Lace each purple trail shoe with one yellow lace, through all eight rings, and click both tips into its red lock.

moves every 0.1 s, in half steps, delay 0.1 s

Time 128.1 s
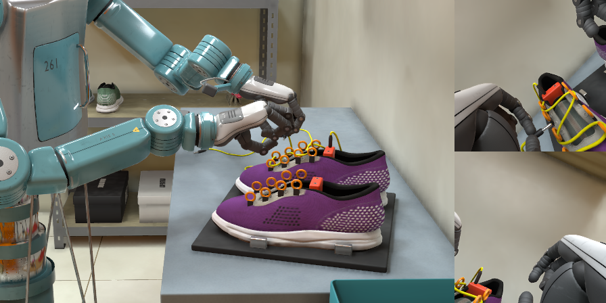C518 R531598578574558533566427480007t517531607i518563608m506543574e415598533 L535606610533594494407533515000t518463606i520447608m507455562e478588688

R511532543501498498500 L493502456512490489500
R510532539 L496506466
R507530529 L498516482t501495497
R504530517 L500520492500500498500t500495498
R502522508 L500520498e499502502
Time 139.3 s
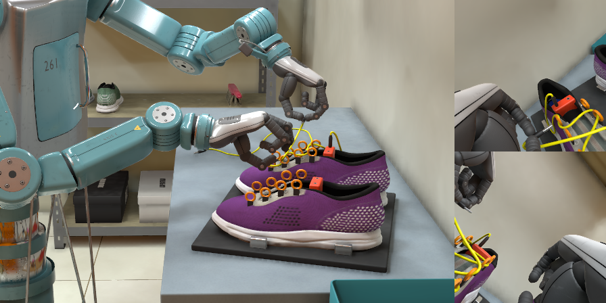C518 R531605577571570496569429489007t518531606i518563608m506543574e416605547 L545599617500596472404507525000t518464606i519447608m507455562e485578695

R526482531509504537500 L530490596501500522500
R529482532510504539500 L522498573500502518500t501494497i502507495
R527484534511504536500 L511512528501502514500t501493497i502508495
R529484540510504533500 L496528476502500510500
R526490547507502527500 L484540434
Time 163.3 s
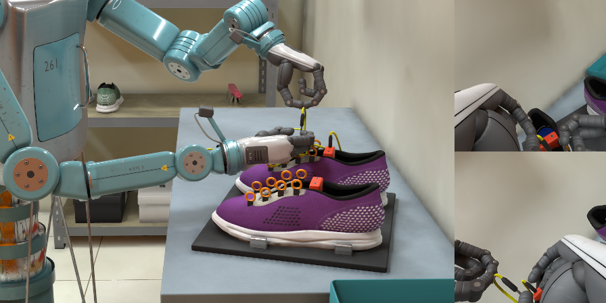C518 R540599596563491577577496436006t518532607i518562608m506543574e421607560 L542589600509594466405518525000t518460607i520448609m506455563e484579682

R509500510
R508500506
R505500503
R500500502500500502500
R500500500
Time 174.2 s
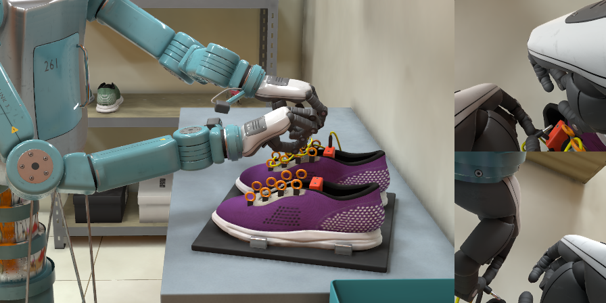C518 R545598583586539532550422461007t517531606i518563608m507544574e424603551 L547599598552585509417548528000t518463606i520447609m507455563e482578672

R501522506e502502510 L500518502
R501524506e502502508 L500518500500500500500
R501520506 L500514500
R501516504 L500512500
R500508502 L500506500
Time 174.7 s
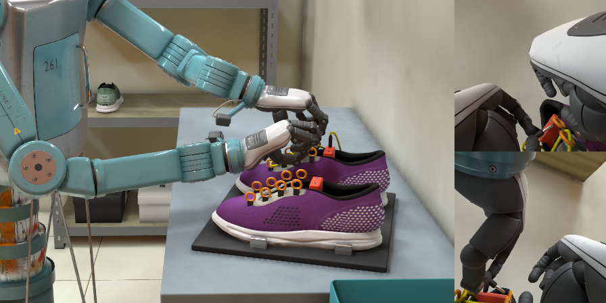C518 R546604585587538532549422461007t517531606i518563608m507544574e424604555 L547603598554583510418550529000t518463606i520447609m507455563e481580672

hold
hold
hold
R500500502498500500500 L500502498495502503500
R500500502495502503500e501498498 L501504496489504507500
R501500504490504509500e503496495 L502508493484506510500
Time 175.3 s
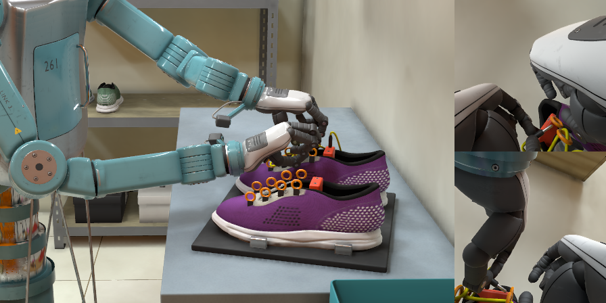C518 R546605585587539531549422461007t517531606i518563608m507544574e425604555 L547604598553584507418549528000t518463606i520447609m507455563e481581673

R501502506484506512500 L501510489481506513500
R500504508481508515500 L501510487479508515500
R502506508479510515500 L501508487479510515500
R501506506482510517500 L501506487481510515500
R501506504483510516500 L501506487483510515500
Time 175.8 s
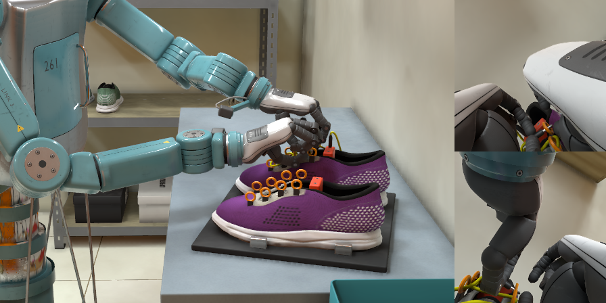C518 R546606586584551520555423468007t517531606i518563608m507544574e426602554 L547606595543590491414544526000t518463606i520447609m507455563e480582675

R501504504487508514500 L502504491488506511500
R501504504490504509500 L501504496494504508500
R500502502495502503500
L500500498
hold
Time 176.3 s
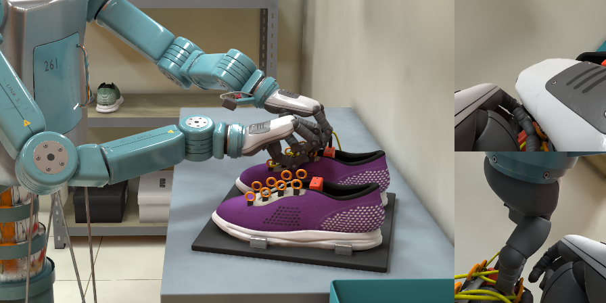C518 R546608586579561510561425473007t517531606i518563608m507544574e429600553 L547607592535592481412539527000t518463606i520447609m507455563e481582676

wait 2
R500500502t500505500i500494499
R501502504
Ri501495500 Lt503490495
R500500502i501495500
Rt501501500i501495500
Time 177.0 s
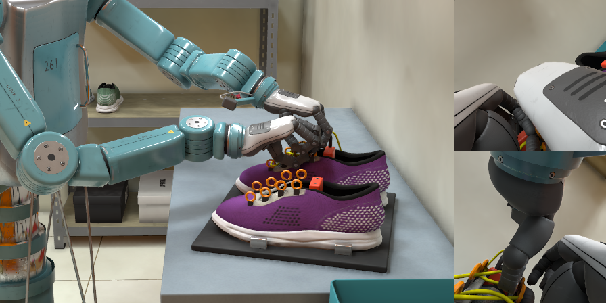C518 R546608587579561509561425473000t517535606i519557608m507544574e429600554 L547607592535592481412539527000t518463606i520447609m507455563e481582676

Rt501502500i501495500
Rt501503500i500495499
Rt501503500i499500500
Rt501504500
Rt501502499i501497498
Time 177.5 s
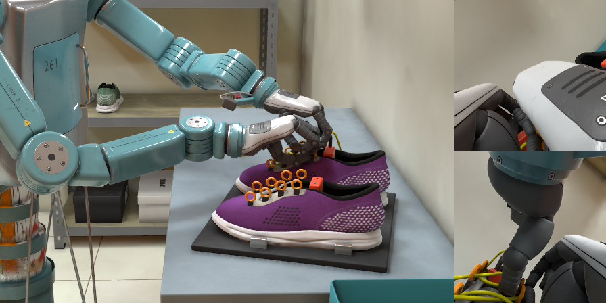C518 R546608587579561509561425473000t517538607i519552608m507544574e429600553 L547607592535592481412539527000t519463606i520448608m507455563e481582676

Rt501503497i501494497m500500498
Rt501503497i501493497m500500497
Rt501504497m500500497
Rt501505497i501493496m500500497
Rt501506497m500500497
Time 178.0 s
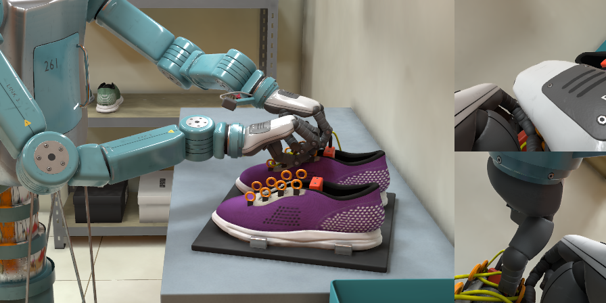C518 R546608587579561509561425473000t517538606i519552608m507544571e429600553 L547608592535592481412539527000t519463606i520448608m507455563e481582676

Ri502492495m500500497
Rt501507497m500500497
Rt501508496m500500497
Ri502491494
Rt501509495i502490493m500501498
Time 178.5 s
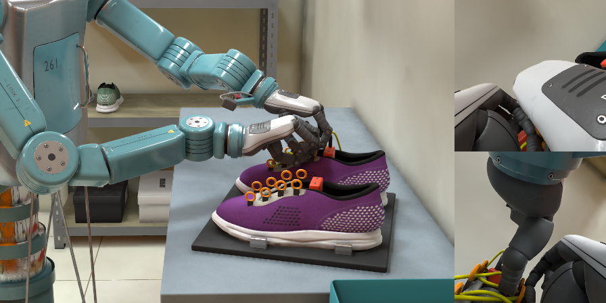C518 R546608587579561509561425473000t517539606i519552608m507544567e429600554 L547608592535592481412539527000t519463606i520448608m507455563e481582676

Lt501494497i501506496
Rt501510495i502489493m500501498 Lt500499500i500501500
Lt500501500i500499500
Lt500502500i500498500
Lt500502500i499497500
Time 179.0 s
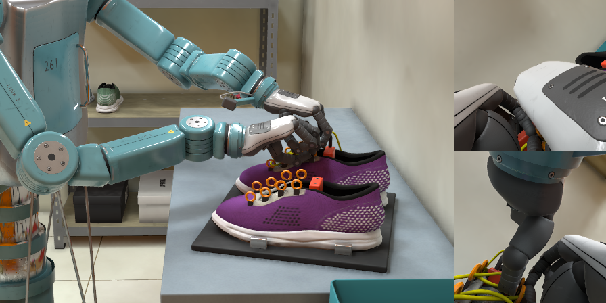C518 R546608587579561509561425473000t517539606i519552609m507545564e429600554 L547607592535592481412539527000t518465607i520447608m507455563e481582676

Lt500502500i499497500
Rt502508496i502491494m500500499 Lt500506501i499492500m500501504
Rt502506497i501493495 Lm500502507
Lt499501499i499495499m500502508
Lt499497499m500500506
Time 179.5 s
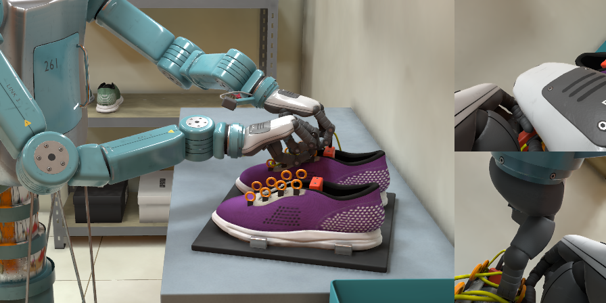C518 R546608587579561510561425473000t517539606i519551609m507545563e429600554 L547607592535592481412539527009t518471608i519439608m507456568e481582676

Lm499500504
Ri502492495
R500500500499500502500
R500500498497500503500t502507496 L500498502498500500500m500500501
R499498494492500502500 L500492502494500501500
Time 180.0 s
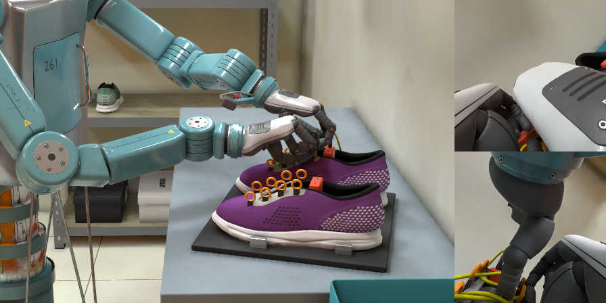C518 R546608587579561509561425473000t517539606i519551609m507545563e429600553 L547607592535592481412539527006t517468607i518438607m506457573e481582676

R497498488485500506500i502492494 L501484504487502505500
R496496484483500506500t502508496 L501478504483502506500e507498521
R495498481485498506500i502491494 L501478506481502507500
R495498479489498505500 L500478500483502506500
R495496479493500504500 L499484494485502506500
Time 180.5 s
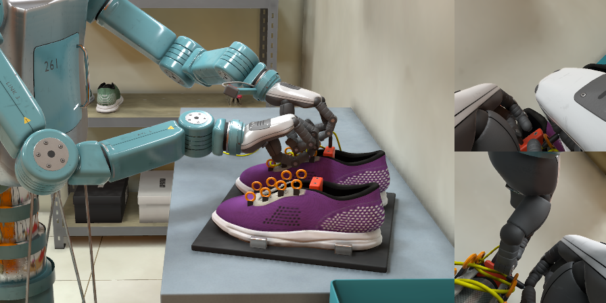C518 R545607584576565503564426482000t517539606i519551609m507545563e430598549 L547603593531590470411538524006t517468607i518438607m506457574e482582680

R495498481494500501500t502509495e499490478 L497490486488502503500
R495498479496500501500 L497498478492500502500
R495496481496500501500i502490493 L496500474494500501500
R496492483494500501500 L493500473494500501500
R497486488494500501500 L494500475494500501500
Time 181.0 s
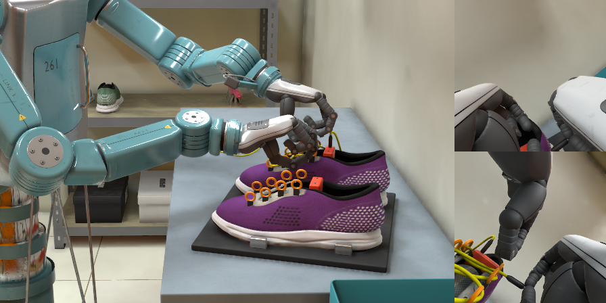C518 R543607578575567499566426486000t517539606i519551609m507545563e429596543 L546601588527588461410537521006t517468607i518438607m506457574e481582677

R498482490494500501500t502510495 L494502475494500501500
R498484492494500501500 L494504477494500501500
R499486496494500501500t502510494 L496510483
R500490498i502489492 L497512488
L498512492
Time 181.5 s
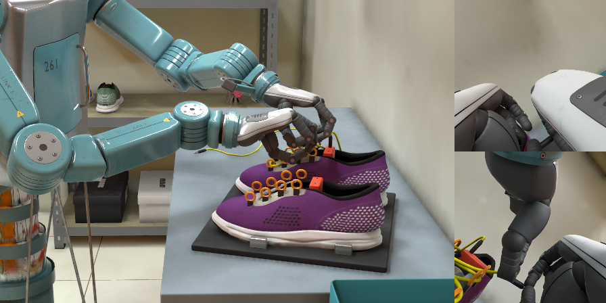C518 R543603576574567495567426490000t517539606i520551609m507545563e430594540 L545602582526587457409537519006t517468607i518438607m506457574e479583673

Rt502511494
hold
L500502500
hold
hold
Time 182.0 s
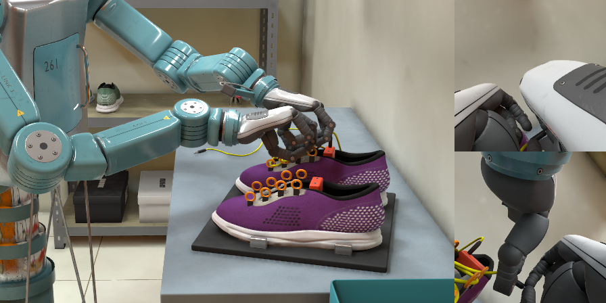C518 R543602575574567495567426490000t517539606i519551608m507545563e430594540 L544603581526587457409537519006t517468607i518438607m506457574e479583672

L498500499t500498500i500502500
L495500497t500496500i500505501
Lt500496500
Lt500497500i500505500
L500500498i501506500
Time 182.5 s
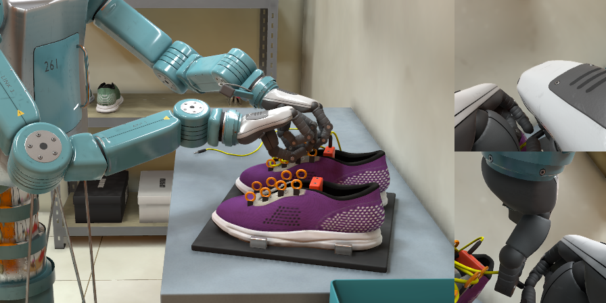C518 R543602575574567495567426490000t517539606i519551609m507545563e430594540 L544604581526587457409537519000t517465607i518442609m506457574e479584672

Lt500503500i501506500
Lt500503499i500503499
Lt500500499i500501498
Lt501497498i501502497m500500498
Lt501495498i501503498m500500497
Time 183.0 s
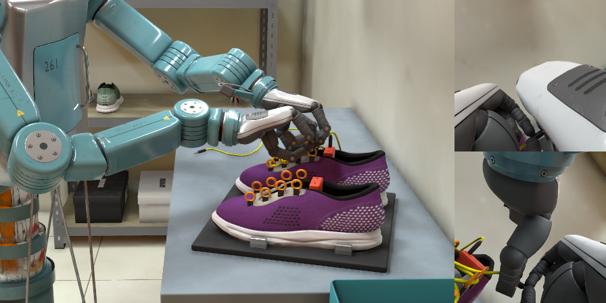C518 R543602575574567495567426490000t517539606i519551608m507545563e430594540 L544603581526587457409537519000t517465606i519447607m506457574e479584672

Li501504498m500500497
Lt500495498m500500497
Li500505498m500500497
Lt501494497m500500497
Lt501493497i501506497m500500497
Rt501506497i501494496 Lt501492497i501507496m500500497
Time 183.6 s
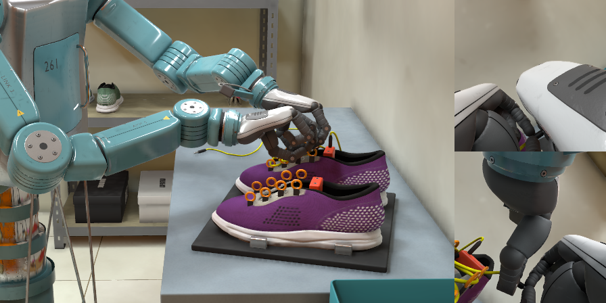C518 R543602575574567495567426490000t517539606i519551609m507545563e430594540 L544604581526587457409537519000t517464606i519447608m506457568e479584672

Rt501500500i500499500 Lt501492496i502508496m500500497
Rt500499500i500501500
Rt500498500i500502500 Lt501492496m500499498
Rt500498499i500503500
R502498500t500498499i500503500
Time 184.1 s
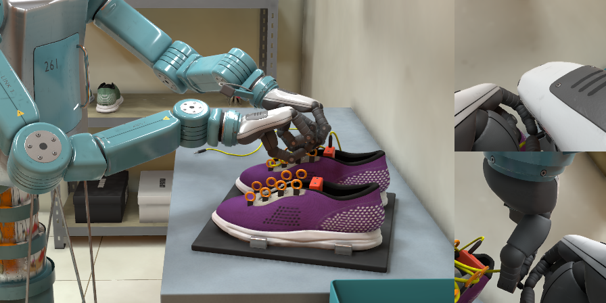C518 R543602575574567495567426490000t517537607i519552608m507545563e429594540 L544603581526587457409537519000t517463606i523447609m506456565e479583672

Rt500494500i499509500m500499504 Li498508494m500499499
Rt501495501m500498507 Lt501493498i499506497
Rt500498500i499505499m499498507
Rt500501500m499500506
Rm500500505 Lt502493497
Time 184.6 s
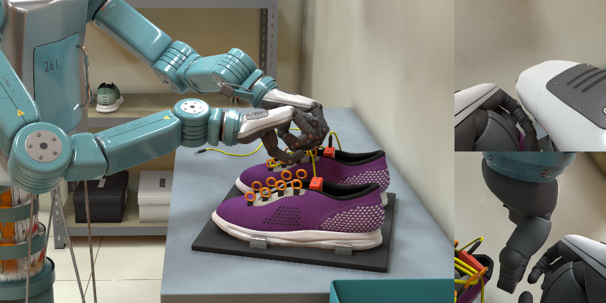C518 R543602575574567495567426490006t517531607i518561608m506543570e430594540 L544604581526587457409537519000t517460605i519450607m506455563e479584672

Rt500501500m500500502
Rm500500502
Lt502495498i501505497m500500498
Lt501500500i500500499
Lm500500501
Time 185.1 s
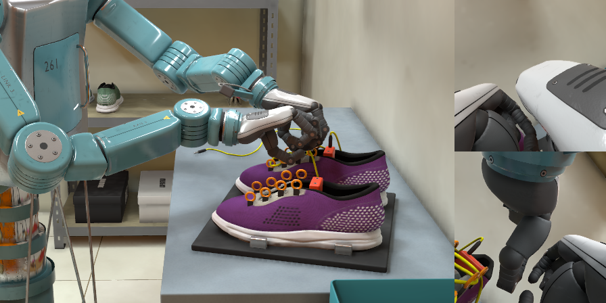C518 R543602575574567495567426490005t517532606i518561608m506543573e430594540 L544604581526587457409537519000t517460605i519450608m506455563e479584672

Lm500501504
Lm500501505
hold
Lm500500502
Lm500500502
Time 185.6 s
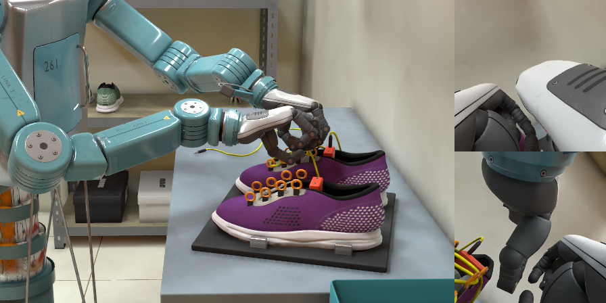C518 R543602575574567495567426490005t517532606i518561608m506543574e430594540 L544604581526587457409537519000t517461606i519449607m506456566e479584672

hold
hold
hold
hold
hold
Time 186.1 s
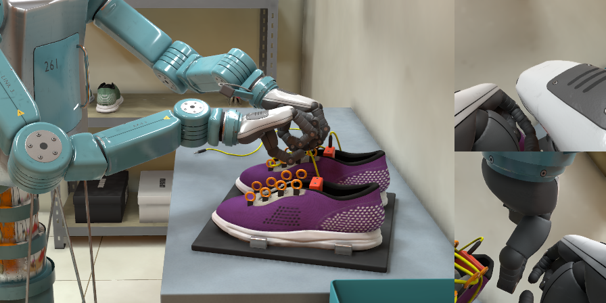C518 R543602575574567495567426490005t517532606i518561608m506543574e430594540 L544604581526587457409537519000t517461606i519449607m506456568e479584672

hold
hold
hold
hold
hold
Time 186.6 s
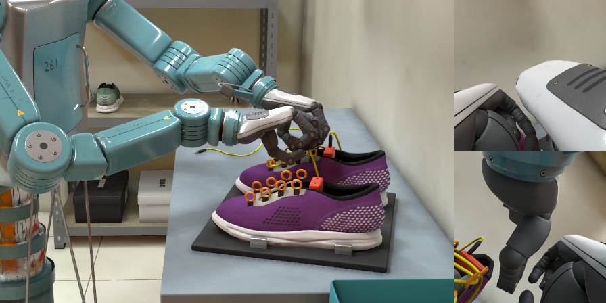C518 R543602575574567495567426490005t517532606i518561608m506543574e430594540 L544604581526587457409537519000t517461606i519449607m506456568e479584672

hold
hold
hold
R500500498t500499500i500501500 L502490510
R499500494 L506476523t501502500i500497500m500500502
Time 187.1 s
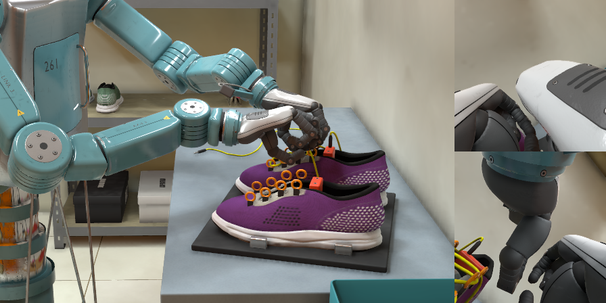C518 R543602575574567495567426490005t517532606i518561608m506543574e430594540 L544604581526587457409537519000t517461606i519449607m506456568e479584672

R498500490 L508462539504502499500t500507500i499491500m500500505
R497500488502500500500 L508456548509504496500t500510502i498488500m500500505
R498500492509498502500 L503462545517508492500m500501503
R499500496516496504500 L497474536524510490500t500504500m500500502
R500498502523496509500 L493484529530512488500i500498500
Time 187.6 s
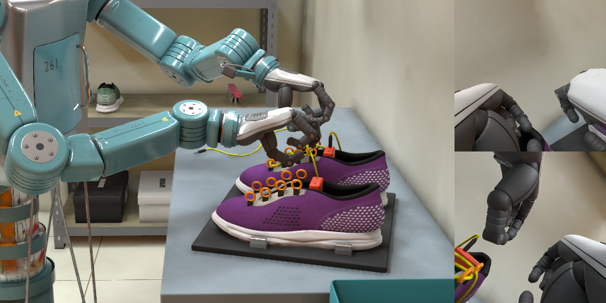C518 R542602573573568499568427488006t517532606i518562608m506543574e428593538 L545595591528589464412539526008t517470607i518437608m506457573e483580681

R503498505530494511500 L490488525532514488500
R504500509534492512500 L488490526534514487500
R504502509536492512500 L487490524534514487500e516472517
R503500512535494510500 L489490523534514487500
R503500512535494510500 L489490523532514488500
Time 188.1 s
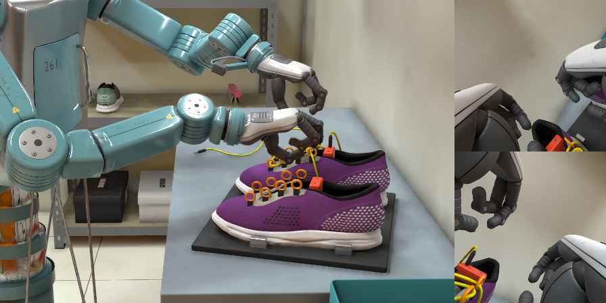C518 R543603576566572520574438475006t517532606i518562608m506543574e429591536 L543592598535592484420538546009t517470606i518436608m506456574e486576685

R502502510536492512500 L490492525532514488500
R504502509536492512500 L488492526532514488500t500499500i500501500
R504504509536492512500 L488492526534514487500
R505504511534492512500 L488492526534514487500
R503504512534492512500 L490490525532512488500
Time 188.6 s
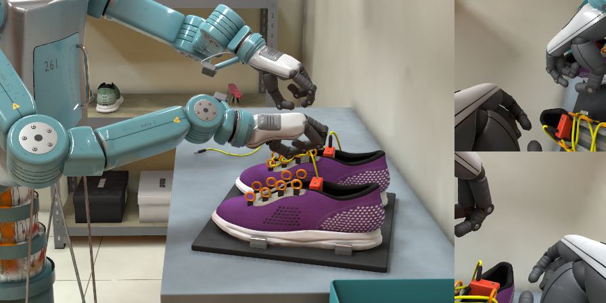C518 R543603580557567547582456463006t517532606i518562608m506543574e430589534 L540589605546589506431531566009t517470606i518436608m506456574e489570689

R503504512534494512500 L490492525532512488500
R505506511534494512500e512480489 L487492524532514486500
R505506511532494511500 L488494526532514486500e510474514
R507514513524494506500 L488492526534514487500
R508524515516496504500 L488492526532514488500
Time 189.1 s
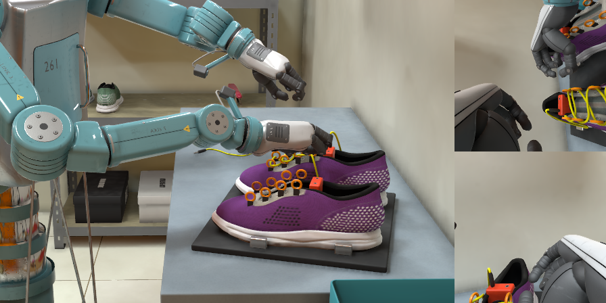C518 R544604584547555569588477458006t517532606i518562608m506543574e433584532 L538587613558578524443517580008t517470606i518436608m506456574e491565692

R508532517 L490494525530512488500
R508530517502500501500 L491496523526510489500
R508526515 L493496514519508493500
R506518509 L496498507512504497500
R503512505
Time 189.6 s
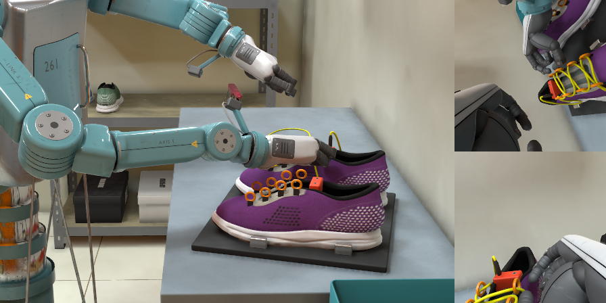C518 R546610588545551574589482458006t517532606i518562608m506543574e436586536 L536585619568564535453502588008t517470606i518436608m506456574e492560695

R500508502
L500500500
hold
hold
Rt500505500i500495500
hold
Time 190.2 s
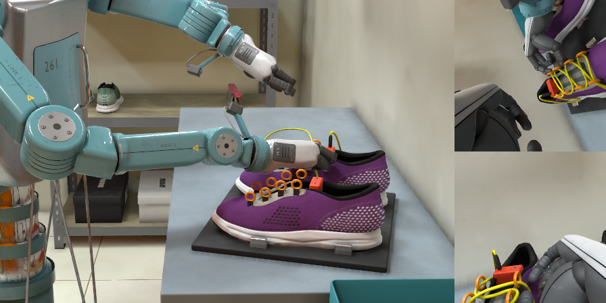C518 R546612588545551573589482458006t517532606i518562608m506543574e436586537 L535585619569563536453500588008t517470606i518436608m506456574e493560695

Rt501500500i500495500
Ri501495500
Ri501495500
Ri501495500
Rt500502499i500499499
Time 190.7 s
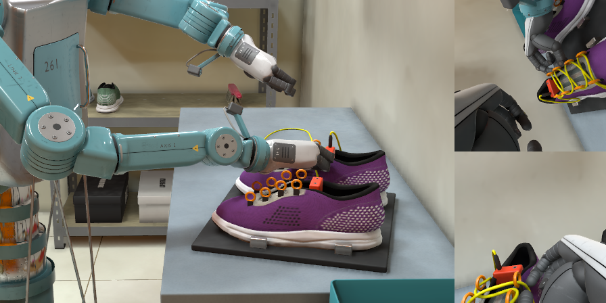C518 R546612588545551573589482458002t518532607i519555608m506543574e436586537 L535585619569563536453500588008t517470606i518436608m506456574e493560695

Rt500505498i500497498m500500499
Rt500506498m500500497
hold
Rm500500498
Ri500498500m500500498
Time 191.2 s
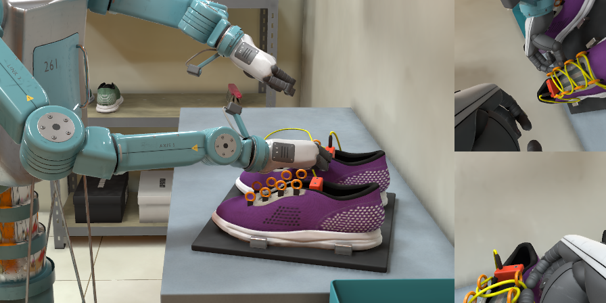C518 R546612589545551573589482458000t518534606i519551606m506543571e436586537 L535585619569563536453500588008t517470606i518436608m506456574e492560695

Rt500505499
Rt500505498
Rt500506498i500498499
hold
R506500499
hold
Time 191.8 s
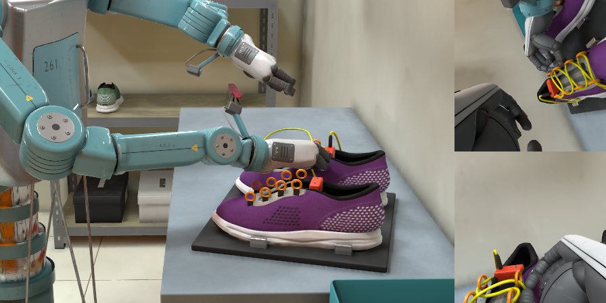C518 R546612588545551573589482458000t517534607i520549607m506543569e436586537 L535585619569563536453500588008t517470606i518436608m506456574e492560695

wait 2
Rt501507498
hold
R503492497
R503482495
R502476493i500498499
R499476494t501506497
R497484497t501506497i501496498m500501499
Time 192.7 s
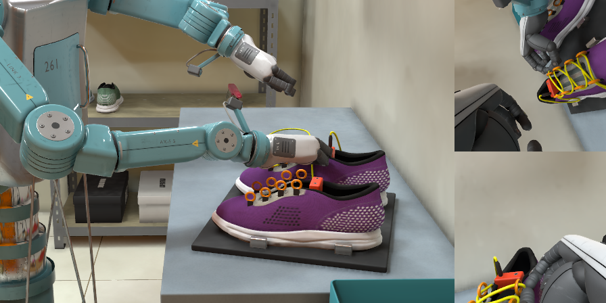C518 R546609588545551573589482458000t517537607i520550607m506543569e436585536 L536585619568563536453500588008t517470606i518436608m506456574e493560695

Rt501507497m500501498
R500498500t501506497m500500497
Rm500500497
Rm500500497
hold
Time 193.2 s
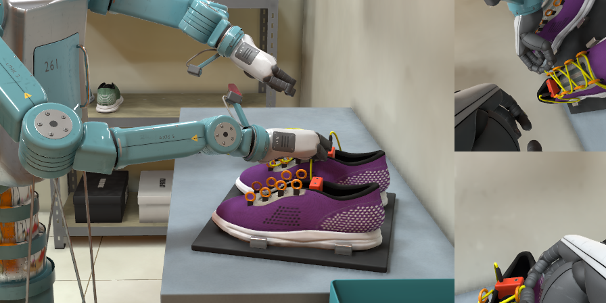C518 R546607587545551573589482458000t517537607i520550607m507544566e436585535 L535585619569563536453500588008t517470606i518436608m506456574e493560695

R500496500498500500500m500501498
R498486499494500500500m500501498
R495470495488500501500
R490448492478500503500
R487428491470502503500
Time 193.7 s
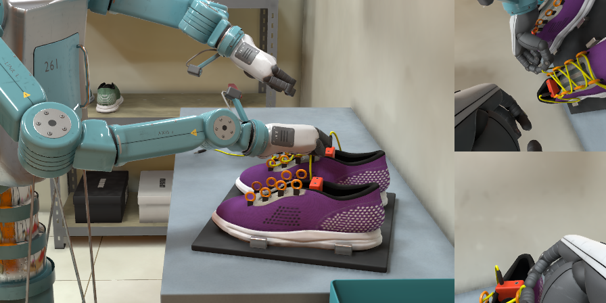C518 R545604587545554571589481458000t517537607i520550607m507545563e435584534 L535585619569563536453500588008t517470606i518436608m506456574e493560695

R485420491466502504500t501506497e515446469 L500500498500502498500
R485420489464500505500t501508496i500495497 L496502491501504496500
R485418489464500505500t501509495i501494496 L486506477502506491500
R485420491465500507500t502510495i502493496 L478512462505510486500
R485420491465500507500t501508496i501494497 L471514450506514482500
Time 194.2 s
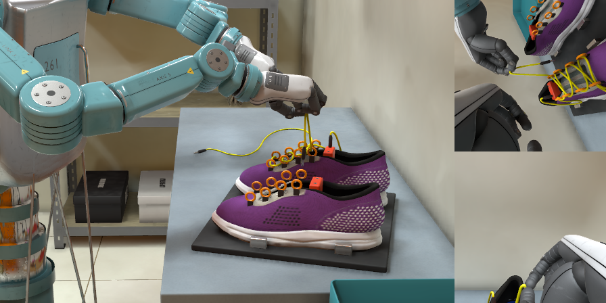C518 R542585583543574551589472464000t517537607i519550607m507545563e439571527 L534585617571561535455501590008t517470606i518436608m506456574e492561694

R485420491464500505500t501506497i501496498 L469516442507516480500
R484420492466500504500 L466518438507516480500e495510454
R484428494469500508500i501495497 L466518438507516480500e494508452
R483454496474500513500 L466516438505516478500e491510455
R480486501484500518500 L466518438505518478500e489512455
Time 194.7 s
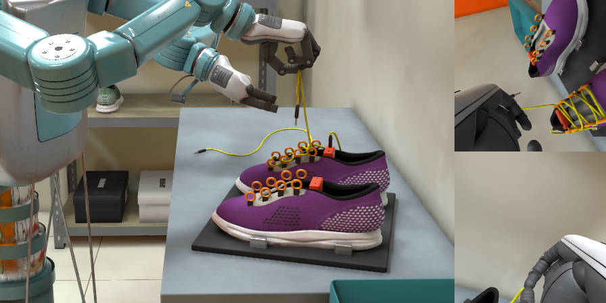C518 R537564580538589524591468474000t517537607i520550607m507545563e446552527 L526589601586543527469502595008t517470606i518436608m506456574e490564680

R475524506495500528500 L467518440507518480500
R474552511504500534500 L469518442507516480500
R474564513508500533500e504508507 L471516443505516480500
R478564512507500529500 L473516451506514484500
R483554506505500521500 L482510467503510489500
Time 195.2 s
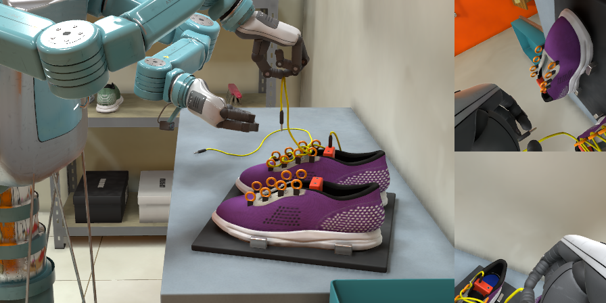C518 R530572582517596523596489475000t517537608i519550607m507545563e448551529 L519592586595526517483501598008t517470606i518436608m506456574e487567671

R491542504503500514500 L489506482502506493500
R496532501
R499526502
R500518500
R500510500
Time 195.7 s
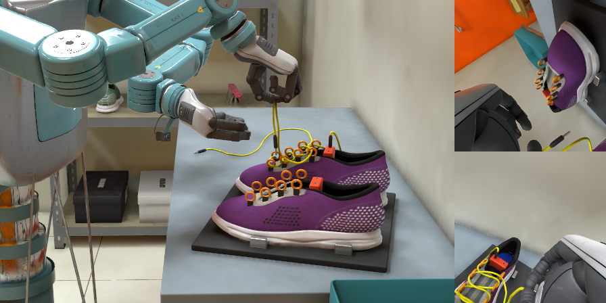C518 R527583583506597525597500475000t517537608i519550607m507545563e448555529 L516594581597520512487500599008t517470606i518436608m506456574e486568667

hold
R500502500
hold
hold
hold
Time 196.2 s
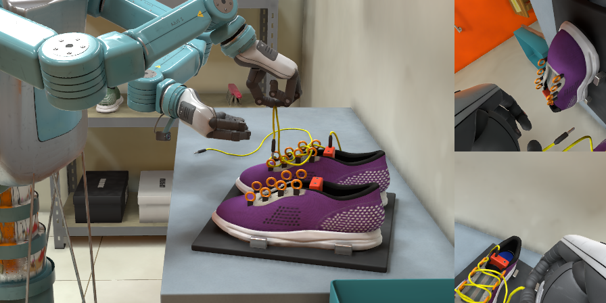C518 R528584583506597525597500475000t517537608i519550607m507545563e447556529 L516594581597521512487500599008t517470606i518436608m506456574e486568667

hold
hold
L508506500499500502500
L518512500498500507500
L529518499497500511500
